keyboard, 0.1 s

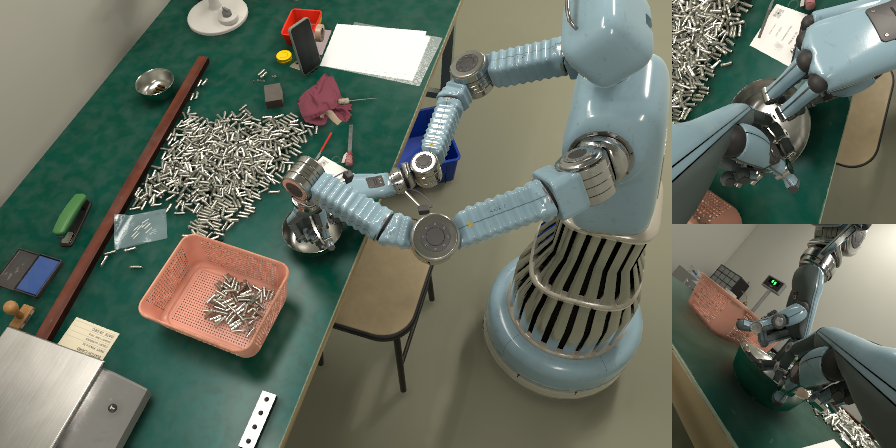R -113 1192 861, -47 87 -11, -85 -48 -20, 1, tips 16 75 124, 25 92 125, 6 94 125, -10 64 58, -22 63 51. L -138 1176 778, 38 72 -58, 39 -69 -61, 35, tips 16 -64 127, 26 -115 127, 7 -115 127, -9 -63 72, -20 -61 62. Camera 1996, -8 81 58, 100 10 0

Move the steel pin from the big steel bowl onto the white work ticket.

R> x1 thumb 1 1 -1 L> a1 f1 w1 x11 thumb 0 1 -2 index 0 -2 0 middle 0 -3 0
